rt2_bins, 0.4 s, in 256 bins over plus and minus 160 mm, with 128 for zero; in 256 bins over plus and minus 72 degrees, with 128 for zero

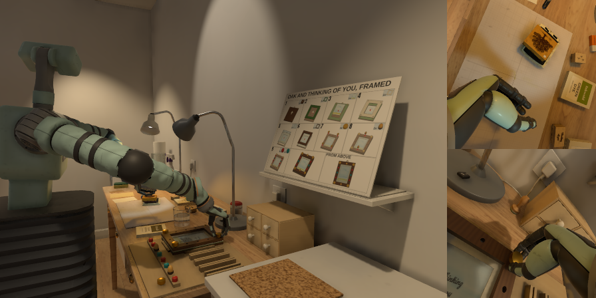R 592 -254 46, -1 0 -100, 99 -14 -1, 14, tips 11 23 104, 17 51 106, 3 49 105. L 447 241 113, 90 -15 -42, 33 -41 85, 13, tips 10 -16 105, 17 -43 105, 3 -42 105. Base. Camera 198 -1168 445, 41 91 -9, 91 -41 -1

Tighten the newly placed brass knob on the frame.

0 129 127 128 128 127 44 255 129 128 128 128 128 128 128 128 128 128 128 128 128 128 128 213 128 128 128 128 128 128 128 128 128 128 128 128
